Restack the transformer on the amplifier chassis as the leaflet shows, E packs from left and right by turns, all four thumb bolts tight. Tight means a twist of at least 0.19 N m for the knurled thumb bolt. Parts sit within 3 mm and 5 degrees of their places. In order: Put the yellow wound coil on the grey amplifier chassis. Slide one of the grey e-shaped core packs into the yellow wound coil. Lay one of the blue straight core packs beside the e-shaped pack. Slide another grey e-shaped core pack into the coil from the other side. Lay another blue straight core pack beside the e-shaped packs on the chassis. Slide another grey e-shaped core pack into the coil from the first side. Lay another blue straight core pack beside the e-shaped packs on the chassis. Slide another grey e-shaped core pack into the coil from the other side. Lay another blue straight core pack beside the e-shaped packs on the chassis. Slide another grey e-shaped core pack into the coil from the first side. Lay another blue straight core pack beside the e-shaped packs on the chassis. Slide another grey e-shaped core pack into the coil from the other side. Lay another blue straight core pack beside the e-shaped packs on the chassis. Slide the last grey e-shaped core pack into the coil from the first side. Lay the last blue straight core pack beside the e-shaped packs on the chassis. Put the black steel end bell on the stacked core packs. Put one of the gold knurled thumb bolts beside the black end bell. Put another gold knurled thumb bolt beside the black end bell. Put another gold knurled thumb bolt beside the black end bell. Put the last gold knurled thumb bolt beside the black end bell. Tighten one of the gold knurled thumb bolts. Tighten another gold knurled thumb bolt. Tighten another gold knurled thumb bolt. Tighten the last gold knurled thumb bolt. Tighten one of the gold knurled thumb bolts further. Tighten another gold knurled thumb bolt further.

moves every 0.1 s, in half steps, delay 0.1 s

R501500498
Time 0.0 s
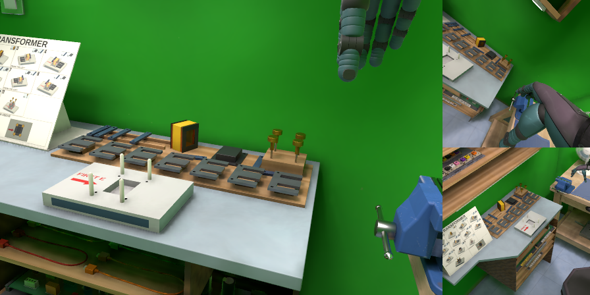C520 R530510339500600500533500594096t515488623i521606624m504606625r487607622l472604602e459417269

hold
Ri501500500r500489501l500498501
Ri502500500m501500500r500458494l502476507
Rm502500500r502436467l506446496
Rm502500500r503448447l507438468
Ri501500500r502475456l504462454
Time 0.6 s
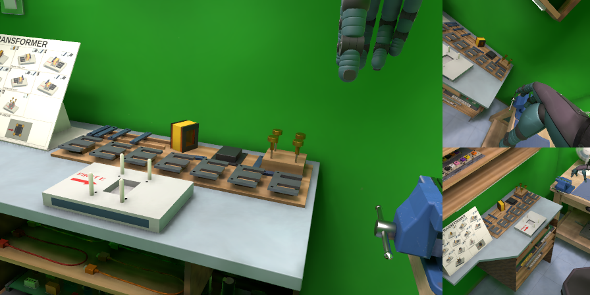C520 R530510339500600500533500594096t515488623i523605624m505606625r488564614l474578609e459417269

Rl502488462
Rl500500484
Rr500501495l501500494
Rl500500498 B503503500
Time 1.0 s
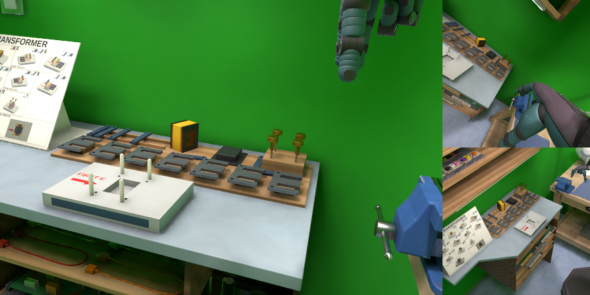C520 R530510339500600500533500594096t515488623i524605624m506606625r490539571l479539562e459417269

B510510500
B521519500
B531528500
R495500509 B538535500
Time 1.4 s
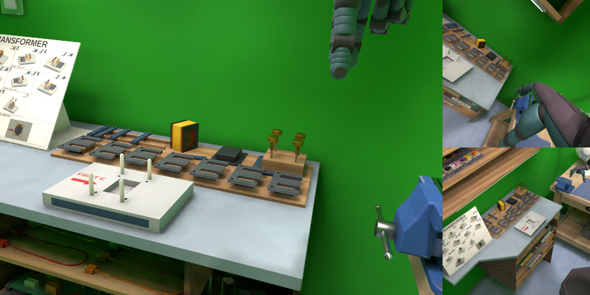C520 R529509343500600500533500594096t515488623i524605624m506606625r490540566l478539560e456417275

B543540499
B545542499
B545542500
B543539500
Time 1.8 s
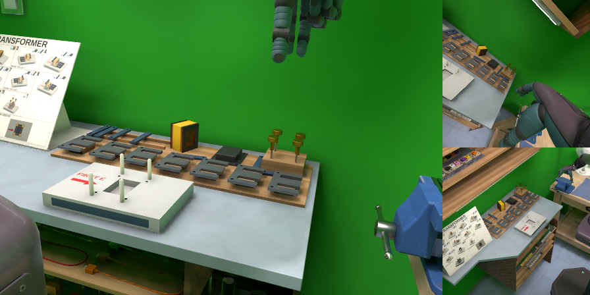C520 R519509366500600500534500594096t515488623i524605624m506606625r490540566l478539560e447417297

B538535500
B530528500
B521520500
B512510500
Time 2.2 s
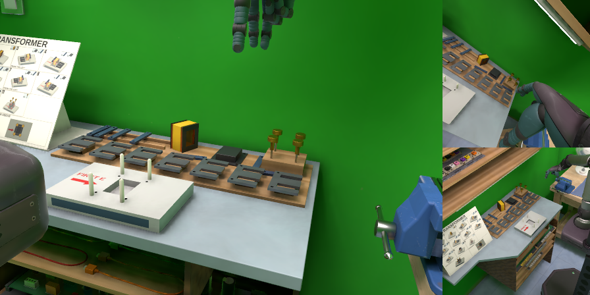C520 R509510388500600499533501594096t515488623i524605624m506606625r490540566l478539560e438417318

hold
R504500495
hold
hold
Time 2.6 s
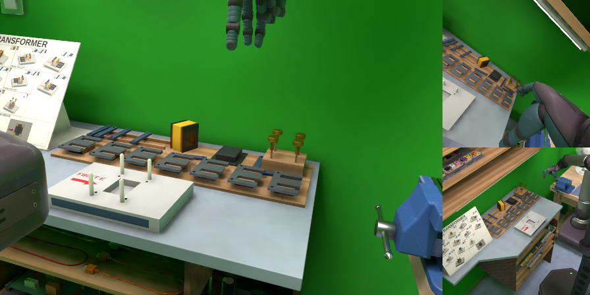C520 R509509390500600500534500594096t515488623i524605624m506606625r490540566l478539560e436417321

hold
hold
hold
hold
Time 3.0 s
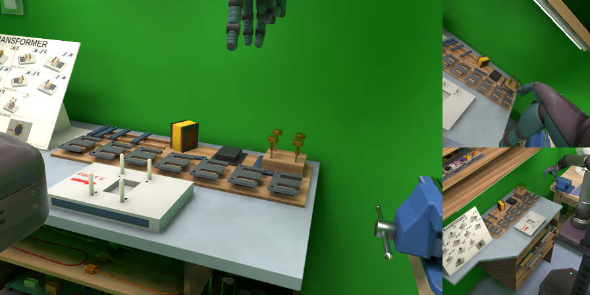C520 R508510391500600500534500594096t515488623i524605624m506606625r490540566l478539560e437417321

R501496498
R501486498e500486500
R501476498e500478500
R499476497e500476500
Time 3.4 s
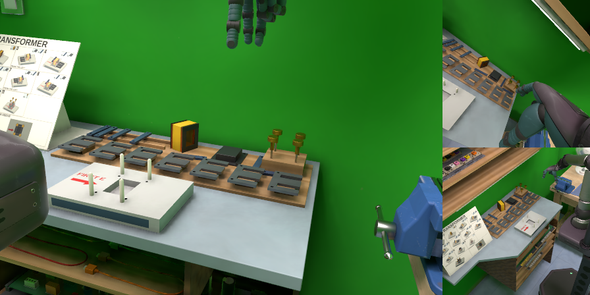C520 R508508391500600500534500594096t515488623i524605624m506606625r490540566l478539560e437417321

hold
hold
hold
R492510518503502499500t500503501i500496501m500496500
R484520541505506497500t500511501i500492501m500489500
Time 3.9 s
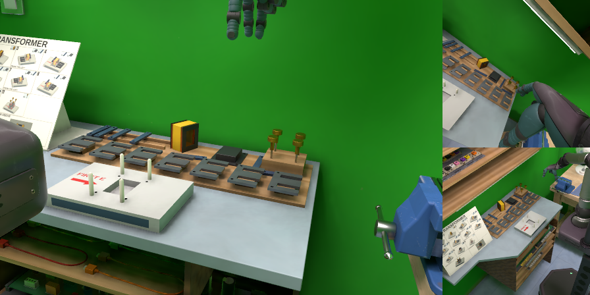C520 R508506391500600500534500594096t515488623i524605624m506606625r490540566l478539560e437414321

R471536573508510496500
R462548595511512493500t500506500i500495500m500495500
R454556611513514492500t500502500m500499500
R452560619513516492500t500510501i500493501m500494500r500501498l501501498
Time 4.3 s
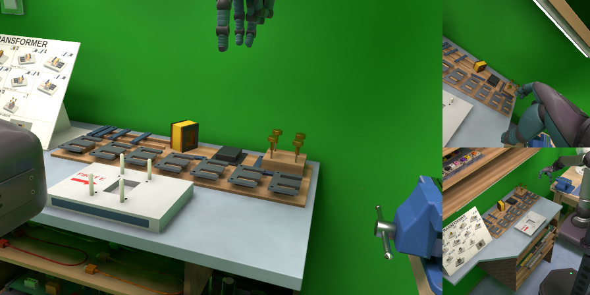C520 R504511402502600504538496592083t515498624i524597625m506596625r490540566l478539560e439414325

R450560623513518492500t500501500i500499500m500499500r500501500l501500500
R450560624516518491500
R448560624516516491500r500500501l500500501
R448562624516516491500e524538605
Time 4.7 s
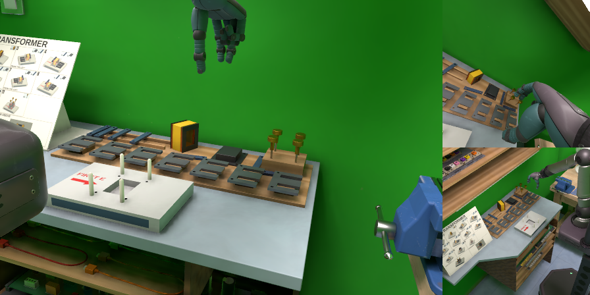C520 R496523424508599511547486587078t515501625i524594626m506594625r490541566l479539559e445417337

R450560624516516491500
R450562623516518491500
R450562623516516491500
R451564621515516492500
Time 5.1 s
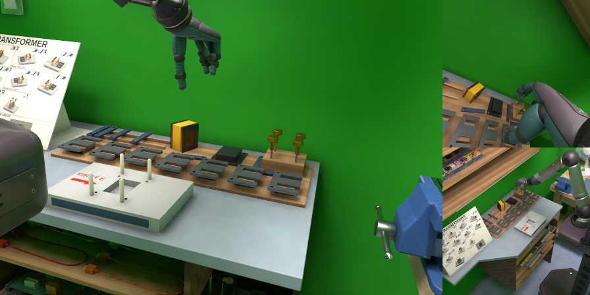C520 R488534447515597519555476580081t515499624i524595625m506595625r490540566l479539560e448425357

R458572619513514492500
R467582611511514493500
R482590597508510494500
R492590580508506496500
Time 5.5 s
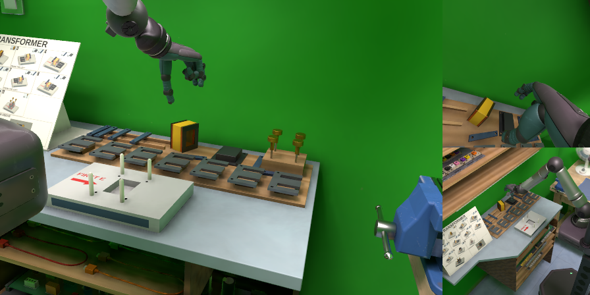C520 R480547469522595524560467573081t515499624i524595625m506595625r490540566l479539560e445439378

R502574556
R506554534
R506528515
R503512503
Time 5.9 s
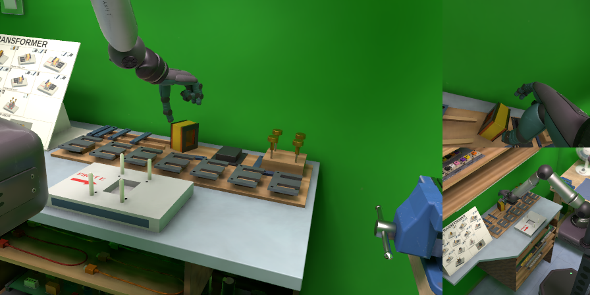C520 R479561481524593526562464570081t515499624i524595625m506595625r490540566l479539560e445454390

R503502499
hold
hold
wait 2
R502496494
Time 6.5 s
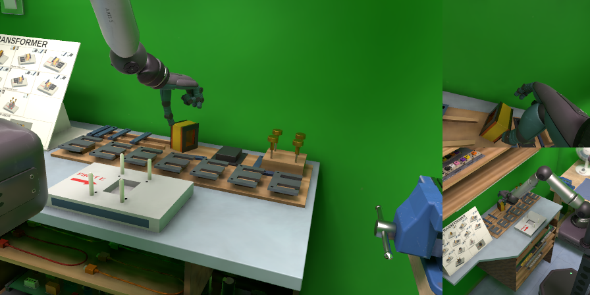C520 R480563482524593527562464570081t515499624i524595625m506595625r490540566l479539560e446456391

hold
hold
R503498497
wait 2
R503516505t500498500i500501500m500501500
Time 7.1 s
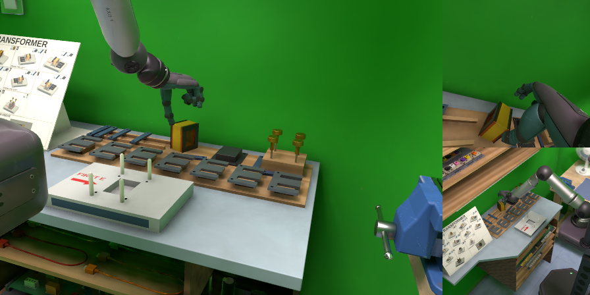C520 R480562481524593527562464570081t515499624i524595625m506595625r490540566l479539560e446455390

R503534511500498500500
R504554514
R503560511
R503554505
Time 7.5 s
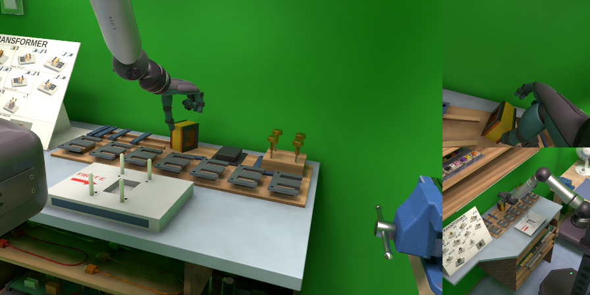C520 R480568483524593527561464571084t515497624i524596625m506596625r490540566l479539560e446460393

R500540500
R501522498
hold
hold
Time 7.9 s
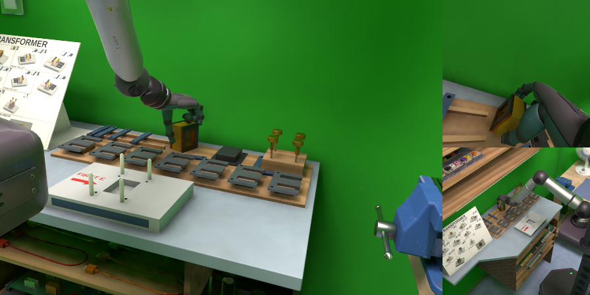C520 R480576484524593527561464571084t515497624i524596625m506596625r490540566l479539560e447467396

hold
Rt500507500i500494500m500494500
Rt500513500i500488500m500488500
Rt500513500i500488500m500488500
R501498496t500512500i500489500m500488500
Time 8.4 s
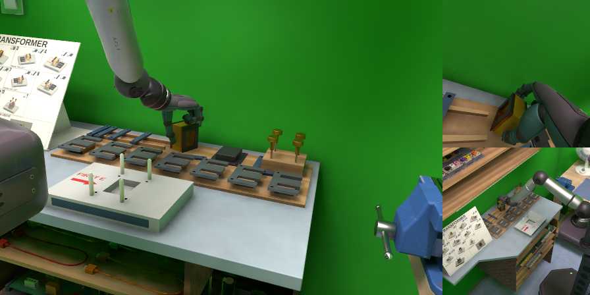C520 R480576484524593527561464571072t515503624i524590625m506590625r490540566l479539560e447467396

Rt500505500i499500500m500500499r500500499
Rt501516500i499495500m500495499r500500497l500500498
Rt501527497i499490500m500490498
Rt501528497i499487500m500488498r500500497l501500497
Rt502529495i499484499m500484497r500500497
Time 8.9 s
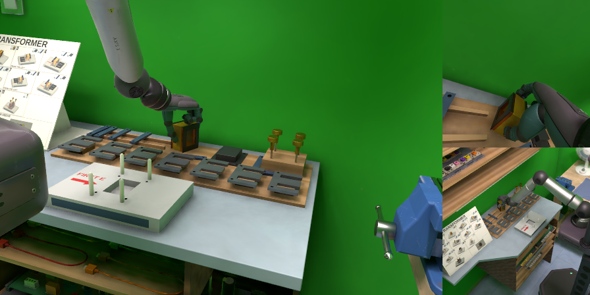C520 R480576484524593527561464571062t515509625i523586625m506586625r490540564l478539558e447467396

Rt502529495i499483498r500500497l501501498
Rr500500497l501501498
Ri499485499r500500497l500500498
Rt502530495l500500498
Rr500501497l500500498
hold
Rr500501498l500501498
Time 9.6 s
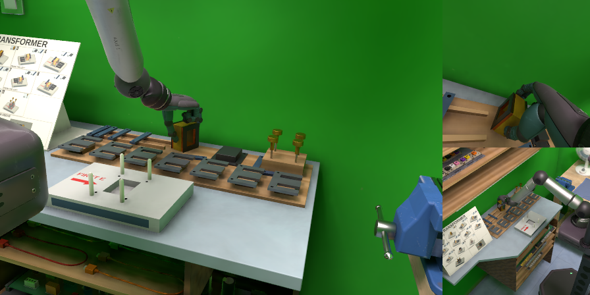C520 R480576484523593527561464571061t515509625i523585625m506585625r490541558l479540553e447467396

R501486498
R501464498
R499430491500498500500r500501499l500501499
R496394480
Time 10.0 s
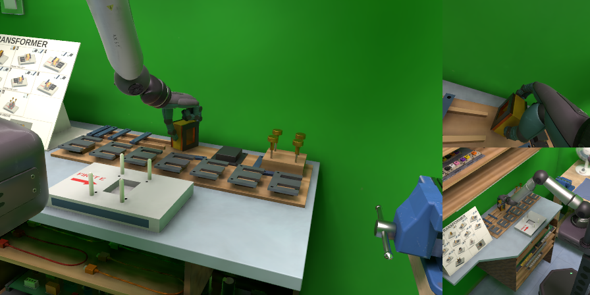C520 R480573484523594527561465571060t515509625i523584625m506584625r490541557l478541552e447466396

R485380451498492499500e495398439
R473388417496488499500e498388423
R463416384494482498500
R459450364492480497500
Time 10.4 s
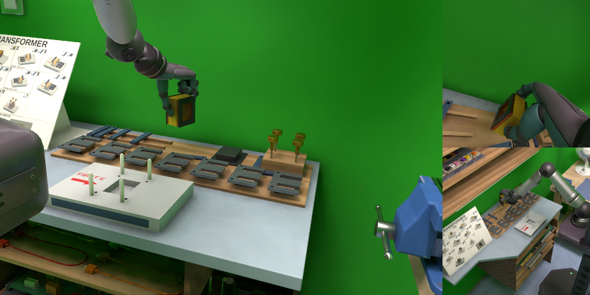C520 R477554475522594527557465574060t515509625i523584625m506584625r490542556l478542551e446449386

R454476354490478499500
R452492349490476499500
R450496346490476499500
R450498346491476497500
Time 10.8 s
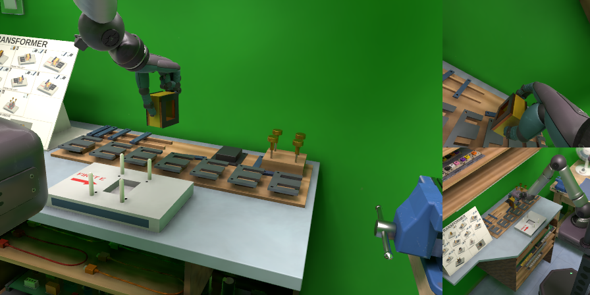C520 R468550449520595525546469583060t515509625i523584625m506584625r490542556l478542551e447434371

R450504348491476497500
R451514351492476499500
R457538370492480499500e525500487
R468564401494484500500e539534534
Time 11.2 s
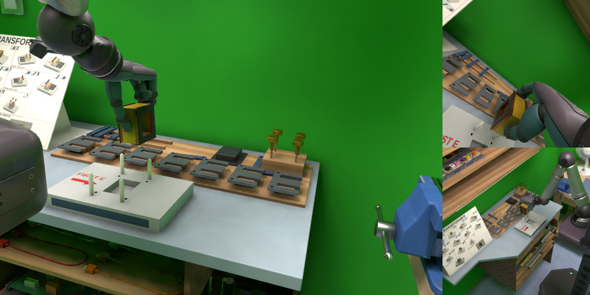C520 R459551423519596523532472590060t515509625i523584625m506584625r490542556l478542551e448426359

R479578436496490501500
R490570467
R495546484
R498520493
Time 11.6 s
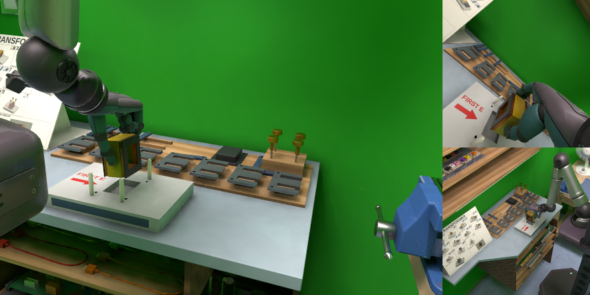C520 R456564412517596521527474593060t515509625i523584625m506584625r490542556l478542551e455434368

hold
hold
hold
R501500498498500499500
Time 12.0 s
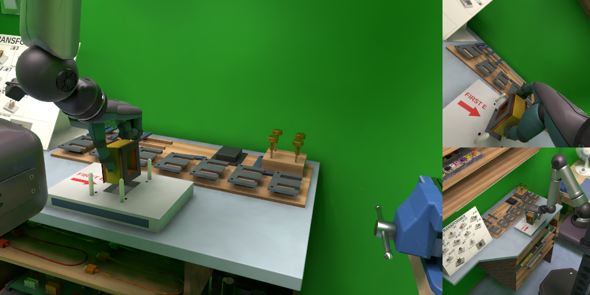C520 R455566412517596521527474593060t515509625i523584625m506584625r490542556l478542551e456437371

R501504498496500501500
R499508496
R499508496495500503500
R499510496
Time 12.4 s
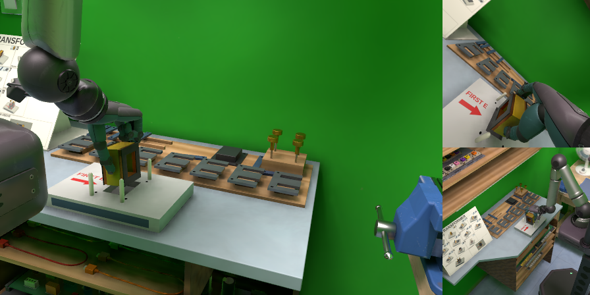C520 R455568411517597519527476593060t515509625i523584625m506584625r490542556l478542551e456437372

R501508498
R501510498
R501508498
R499508497
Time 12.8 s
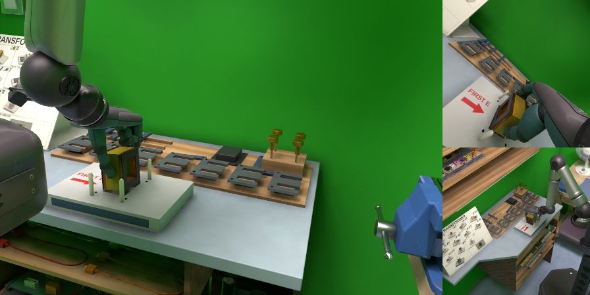C520 R455570411516597518527478594060t515509625i523584625m506584625r490542556l478542551e457439373

R498504499
R497500503
R496500505i500486499m499487498r499501500
R499502502501500503500
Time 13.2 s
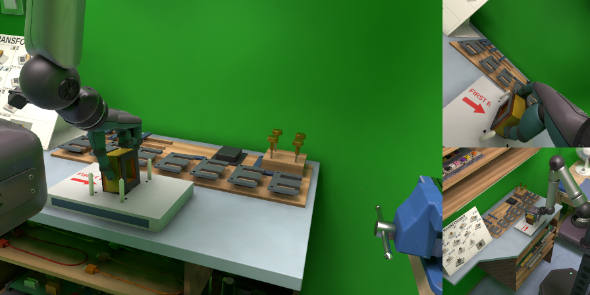C520 R455571412517597518527478594060t515509625i523584625m506584625r490542556l478542551e457440375

R501504496507500504500
R506502489515500507500
R506502487518500508500
R504504487518500508500
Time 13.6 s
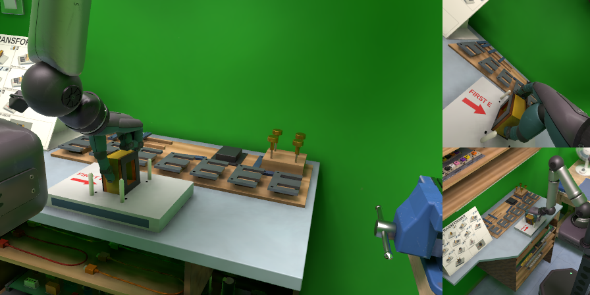C520 R455572412514596523528474592060t515509625i524584625m506584625r490543556l478542551e459442376

R504506489513500506500
R503506491509500505500
R503508492
R502508494
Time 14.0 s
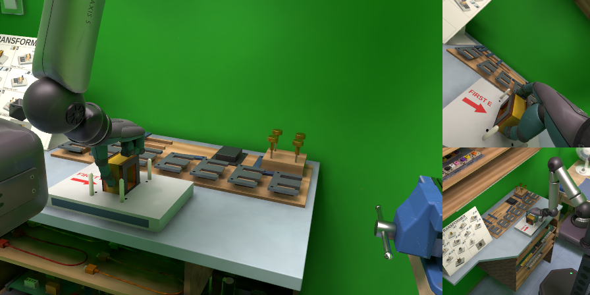C520 R456573411510595530529468590060t515509625i524584625m506584625r490543556l478542551e465448378

R501510496
R499508496
R499508496
R499496497
